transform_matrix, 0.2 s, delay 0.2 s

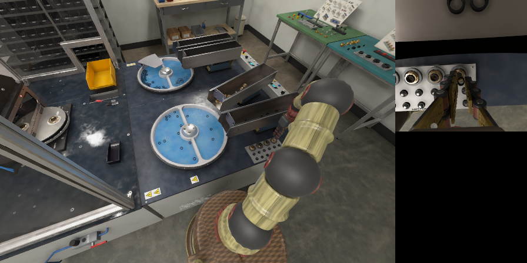R 408 -525 57, -1 0 -100, 0 -100 0, 13. Base. Camera 45 159 900, 55 -19 -81, -33 -94 0
matrix: 1.000 0.000 -0.009 0.408 0.000 -1.000 0.005 -0.525 -0.009 -0.005 -1.000 0.057; gripper: 0.013
base: 0.000 0.000 0.000

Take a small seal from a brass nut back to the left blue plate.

matrix: 1.000 0.021 -0.005 0.402 0.021 -1.000 0.001 -0.464 -0.005 -0.001 -1.000 0.089; gripper: 0.012
